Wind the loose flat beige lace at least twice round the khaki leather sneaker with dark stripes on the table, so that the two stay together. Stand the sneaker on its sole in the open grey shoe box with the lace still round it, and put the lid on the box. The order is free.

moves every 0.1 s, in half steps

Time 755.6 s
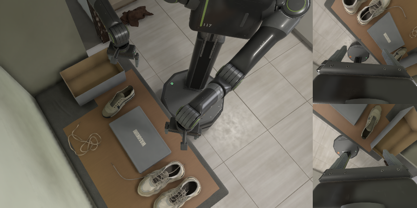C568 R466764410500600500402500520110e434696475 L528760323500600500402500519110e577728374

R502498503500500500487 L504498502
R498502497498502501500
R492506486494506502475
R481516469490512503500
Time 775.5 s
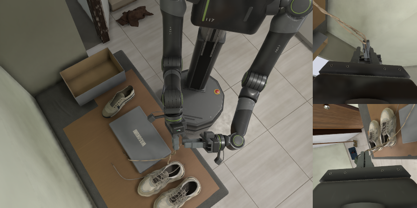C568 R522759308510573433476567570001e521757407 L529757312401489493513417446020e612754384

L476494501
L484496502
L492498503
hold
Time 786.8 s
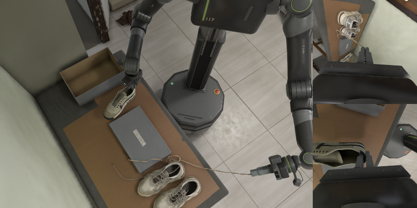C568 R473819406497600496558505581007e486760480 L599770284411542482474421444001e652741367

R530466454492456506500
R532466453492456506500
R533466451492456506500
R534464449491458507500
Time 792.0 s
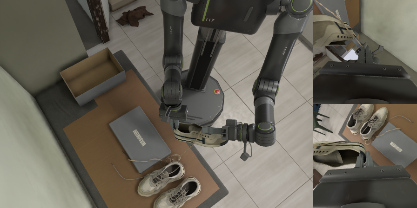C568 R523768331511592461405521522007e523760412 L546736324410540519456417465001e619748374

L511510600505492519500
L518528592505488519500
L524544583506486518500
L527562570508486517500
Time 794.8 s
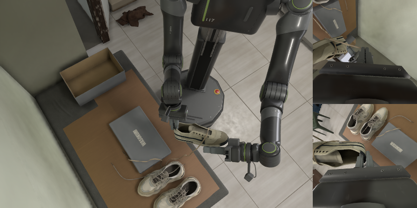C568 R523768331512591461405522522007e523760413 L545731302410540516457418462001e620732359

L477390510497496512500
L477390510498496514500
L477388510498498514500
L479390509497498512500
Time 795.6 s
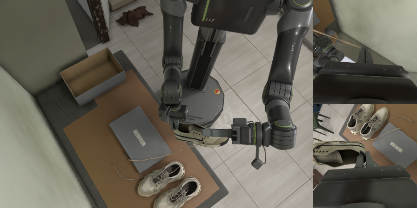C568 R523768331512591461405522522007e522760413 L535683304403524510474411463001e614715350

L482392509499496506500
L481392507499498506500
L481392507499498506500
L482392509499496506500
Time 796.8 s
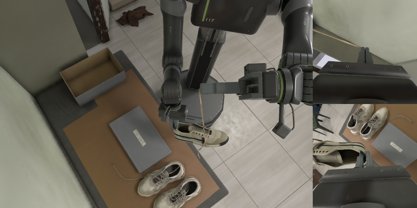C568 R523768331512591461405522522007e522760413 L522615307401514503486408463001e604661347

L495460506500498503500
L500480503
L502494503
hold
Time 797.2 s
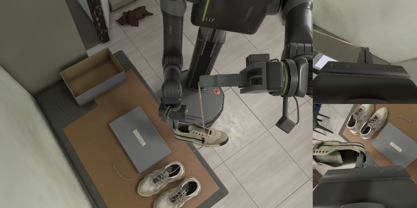C568 R523768331512591461405521522007e523760413 L521609307401513502487408463001e603655349

hold
R502496503
hold
hold
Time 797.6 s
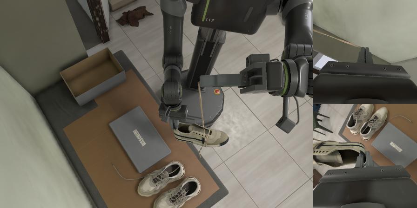C568 R523768331511591461405521522007e523760412 L521609307401513502488408463001e603655349

L504502505
hold
hold
hold
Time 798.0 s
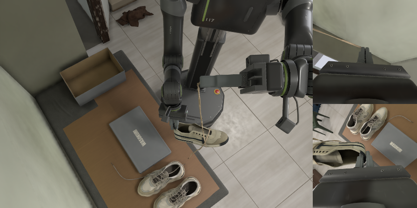C568 R523768331511592461405521522007e523760412 L521610307401513502488408463001e603655349

hold
hold
hold
hold
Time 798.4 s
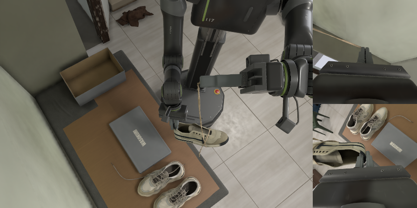C568 R523768331511591461405521522007e523760412 L521610307401513502488408463001e603655349

hold
hold
hold
hold
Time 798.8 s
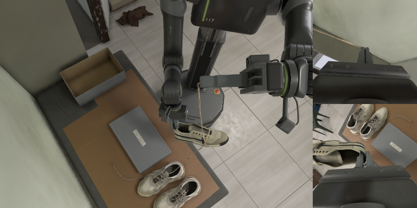C568 R523768331511591461405521522007e523760412 L521610307401513502488408463001e603655349

hold
hold
hold
hold
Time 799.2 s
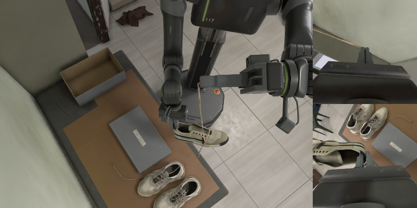C568 R523768331511591461405521522007e523760412 L521610307401513502488408463001e603655349

hold
hold
hold
hold
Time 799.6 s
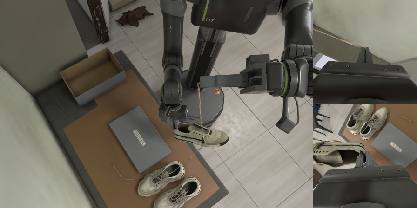C568 R523768331511591461405521522007e523760412 L521610307401513502488408463001e603655349

hold
hold
hold
hold
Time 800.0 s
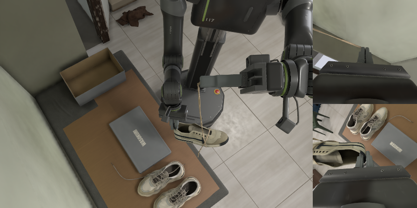C568 R523768331511591461405521522007e523760412 L521610307401513502488408463001e603655349

hold
hold
hold
hold
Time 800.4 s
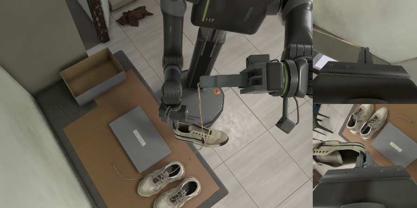C568 R523768331511591461405521522007e523760412 L521610307401513502488408463001e603655349

hold
hold
hold
hold
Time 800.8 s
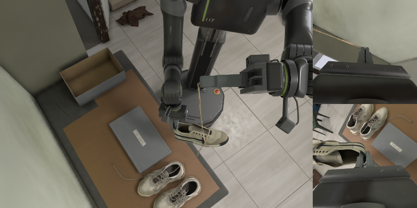C568 R523768331511591461405521522007e523760412 L521610307401513502488408463001e603655349

hold
hold
hold
hold
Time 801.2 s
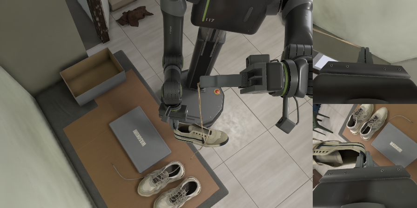C568 R523768331511591461405521522007e523760412 L521610307401513502488408463001e603655349

hold
hold
hold
hold
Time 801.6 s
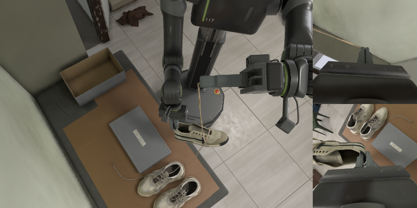C568 R523768331511591461405521522007e523760412 L521610307401513502488408463001e603655349

hold
hold
hold
hold
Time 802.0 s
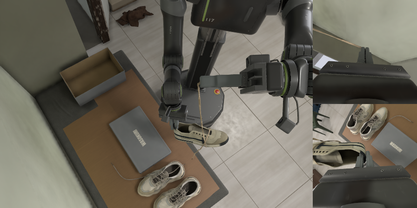C568 R523768331511591461405521522007e523760412 L521610307401513502488408463001e603655349

hold
hold
hold
hold
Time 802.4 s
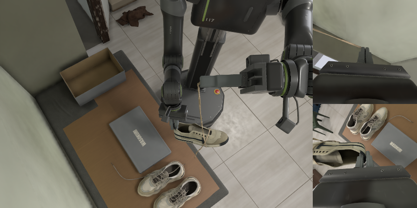C568 R523768331511591461405521522007e523760412 L521610307401513502488408463001e603655349

hold
hold
hold
hold
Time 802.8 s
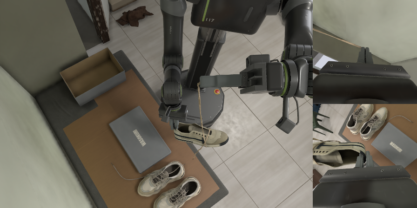C568 R523768331511591461405521522007e523760412 L521610307401513502488408463001e603655349

L511506517
L519514531
L531524547
L542530564
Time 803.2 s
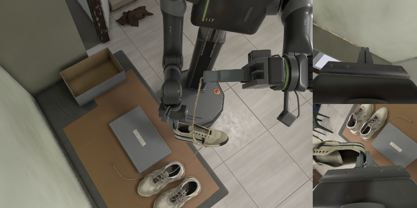C568 R523768331511592461405521522007e523760412 L525613312401513502488408463001e606665346

L550538578499502498500
L553542585
L555544587
L552546586502502499500
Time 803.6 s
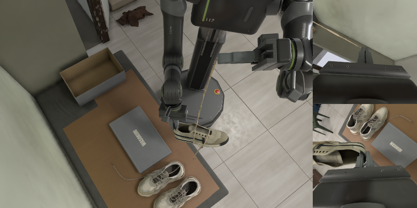C568 R523768331511592461405521521007e523760412 L536622329401513501487408464001e612683343

L550552580
L546560573500504497500
L539572563501504494500
L533584553501504494500
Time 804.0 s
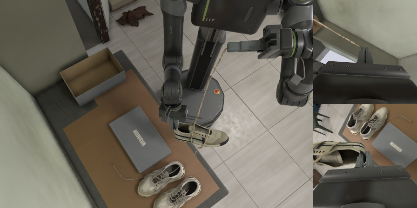C568 R523768331511591461405521521007e523760412 L546636344401515503485408463001e618698344

L528592546501506494500
L526598543501506494500
L526598543501506494500
L527598542499506493500
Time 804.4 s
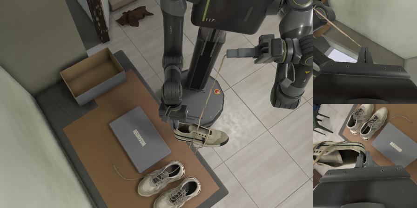C568 R523768331511592461405521522007e523760412 L552657353402518506481409463001e622718350

L527596542499504493500
L525596539501504494500
L520598533502504496500
L516600523502502496500
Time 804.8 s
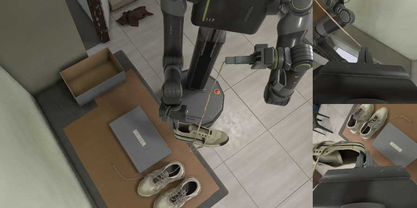C568 R523768331511592461405521522007e523760412 L557679361403522509477410463001e626738362

L507602512503500498500
L501604504504498499500
L496604498504498502500
L496604495504496502500
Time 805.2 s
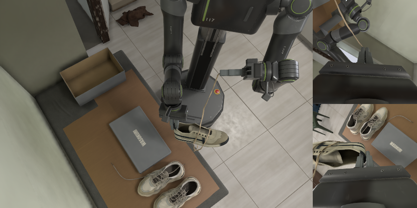C568 R523768331511592461405521522007e523760412 L558702362403521508477411460001e624757385

L496604495504496502500
L495604494504496502500
L495606494504496502500
L497604492504496502500
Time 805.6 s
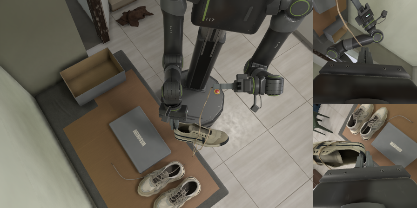C568 R523768331511592461405521521007e523760412 L557726360402519506481412457001e621766408

L497604492504496502500
L498604494504496502500
L504602489504494502500
L509600483505492504500
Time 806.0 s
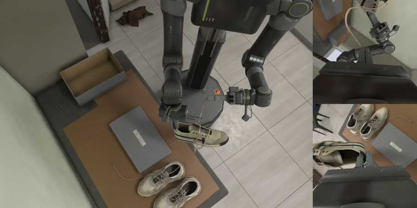C568 R523768331511591461405521521007e523760412 L556749358401516503484413453001e623769422

L515598473508490504500
L520594464508488504500
L523588454507488502500
L523582444506490501500
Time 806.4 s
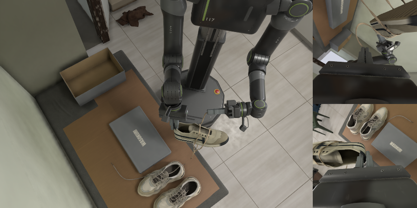C568 R523768331511591461405521521007e523760412 L560771350401513497491416447001e630770423

L519570433506492498500
L513558422505496494500
L505540412501500489500
L499522404501504484500
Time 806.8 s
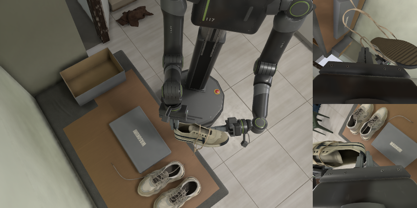C568 R523768331511591461405521521007e523760412 L563784332402517494489418444001e634767406

L492500405499508483500
L486480410498510484500
L480462419497514482500
L477446427495516481500
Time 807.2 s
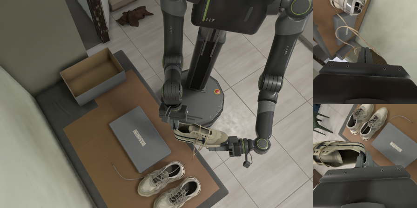C568 R523768331511592461405521522007e523760412 L560781311404528503475419447001e631755381

L472432441493516481500
L470422458492516483500
L468410474492518486500
L471412489493516488500
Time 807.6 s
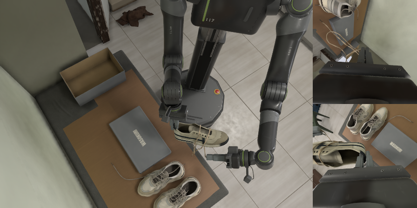C568 R523768331511592461405521522007e523760412 L554764300409540513458421455001e624740364

L483444501
L494480505499502498500
hold
hold
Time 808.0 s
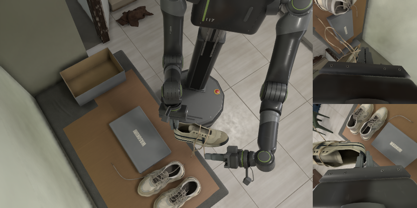C568 R523768331511591461405521522007e523760412 L551757300411544516454422458001e622736362

hold
hold
L500498503
L500496500
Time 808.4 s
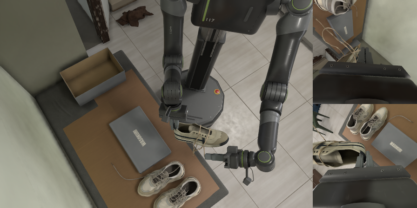C568 R523768331511592461405521522007e523760412 L551758300411543516454422458001e622736362

hold
hold
hold
hold
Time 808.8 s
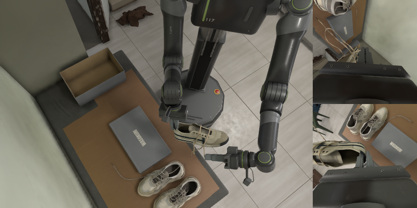C568 R523768331511592461405521522007e523760412 L551757299411543516454421458001e622736361

L489454511498504501500
L477410516496506501500
L472390516494504505500
L475390517496500511500
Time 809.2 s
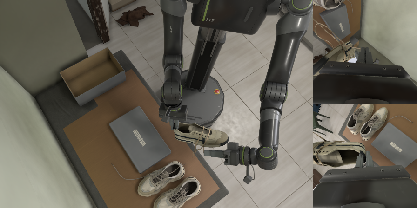C568 R523768331511591461405521522007e523760412 L548742301411543517454420462001e621734360

L478390514497498512500
L480390513497498512500
L478390514498498514500
L478392514498496514500
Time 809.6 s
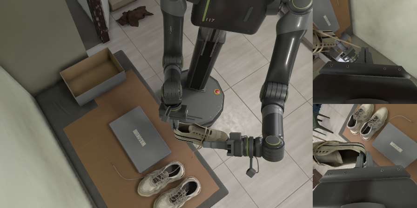C568 R523768331512591461405521522007e523760412 L543718303407534515463415463001e619730358

L479394516497496512500
L482400516497498512500
L484406515497498510500
L485416514498496507500
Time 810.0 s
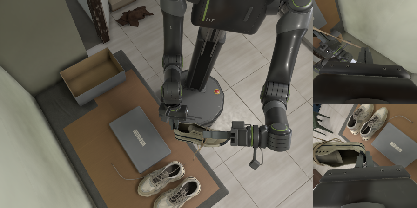C568 R523768331511591461405521522007e523760412 L538696306404527512471412464001e617724354

L488424514499496506500
L489432516499498506500
L497446520
L508464529500500503500
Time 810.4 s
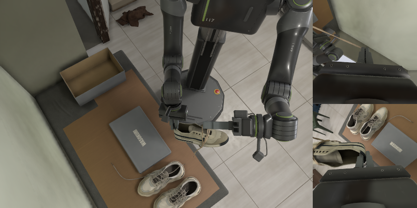C568 R523768331511591461405521522007e523760412 L536682309403524510474411464001e615718352

L521484547500500503500
L535502564
L547514580
L554520590500502500500
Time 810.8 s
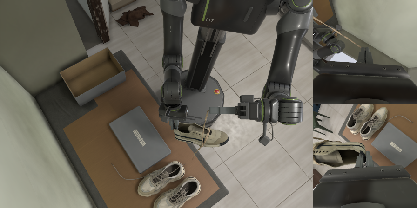C568 R523768331511592461405521522007e523760412 L543681322403523509475410464001e619727355

L557522593501504502500
L555522594
L552524594500504500500
L549528593
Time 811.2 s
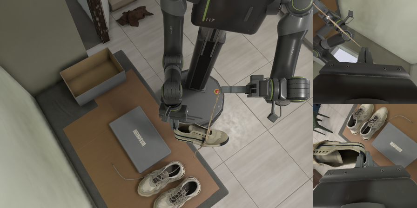C568 R523768331511592461405521521007e523760412 L555686342403522511476410464001e628739363

L544538590502504499500
L535550587504504499500
L526562586506504498500
L519568584506504498500
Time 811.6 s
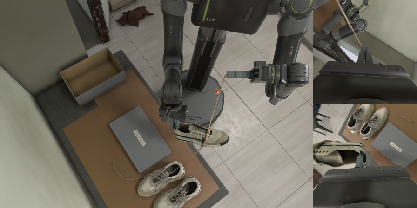C568 R523768331511592461405521521007e523760412 L563697360403522513474411462001e635751376

L516574579504504499500
L515578572504502499500
L513582563506500501500
L512588554504498502500
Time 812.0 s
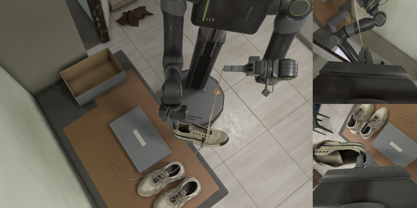C568 R523768331511592461405521521007e523760412 L566714376403522514474413458001e632766402

L510592545504498505500
L508596539504496505500
L506600531504494505500
L506600521504494505500
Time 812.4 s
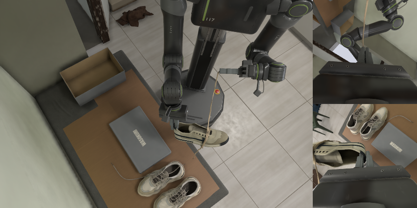C568 R523768332511592461405521521007e523760412 L568736384402517511480413455001e628770436

L504602512504494505500
L503604500504494505500
L500604490505494504500
L498602484505494504500
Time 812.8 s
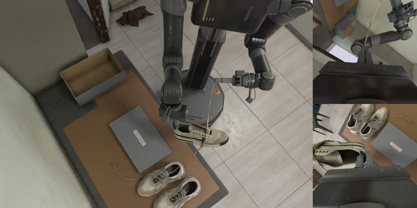C568 R523768331511591461405521521007e522760412 L568759384401512508486414451001e629768451

L496598475504494502500
L494596466503494500500
L493592455503492500500
L491588446504492499500
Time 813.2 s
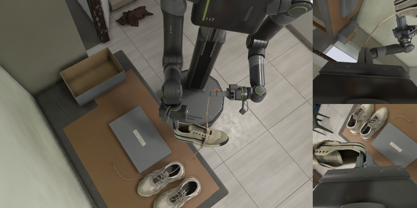C568 R523768331511591461405521521007e522760412 L567780376401510503490415448001e632769447

L487580437504494499500
L486572430503496498500
L488560429
L487550434502496496500
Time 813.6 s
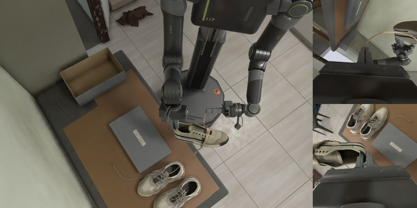C568 R523768331511592461405521521007e522760412 L564797361401510501491417445001e632771430

L490536452
L495522471
L497508487
hold
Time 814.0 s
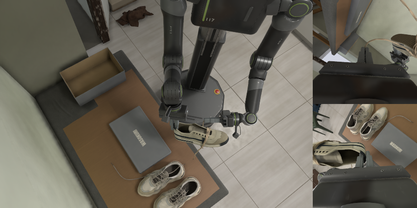C568 R523768331511592461405521522007e523760412 L563802353401511499491417445001e632770420

hold
hold
hold
hold
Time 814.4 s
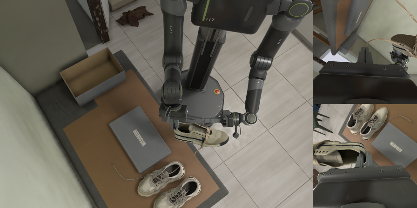C568 R523768331511592461405521521007e523760412 L563802353401512499491417445001e632770420

hold
hold
hold
hold
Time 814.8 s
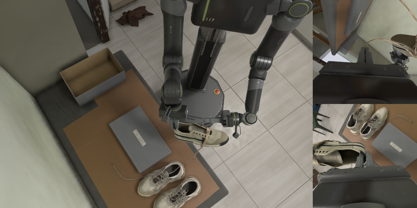C568 R523768331511592461405521521007e523760412 L563802353401512499491417445001e632770420

hold
hold
hold
hold
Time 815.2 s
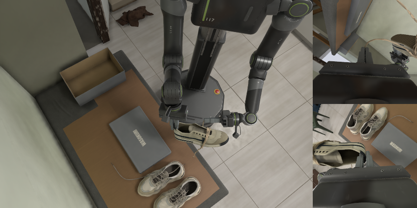C568 R523768331511592461405521522007e523760412 L563802353401512499491417445001e632770420

hold
hold
hold
hold
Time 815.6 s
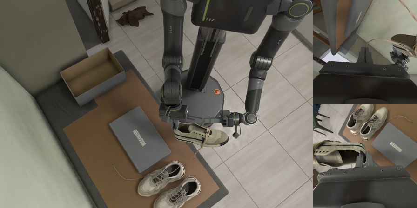C568 R523768331511592461405521522007e523760412 L563802353401512499491417445001e632770420

hold
hold
hold
hold
